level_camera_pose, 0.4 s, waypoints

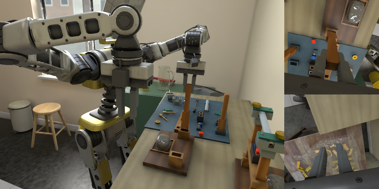R -32 209 443, 0 100 0, 94 0 -34, 20. L 203 271 815, 0 100 0, -94 0 34, 20. Base. Camera 532, 1 34 94, 100 -2 0
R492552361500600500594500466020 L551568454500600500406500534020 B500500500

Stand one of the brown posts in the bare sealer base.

R492552361500600500594500465020 L551570454500600500406500534000
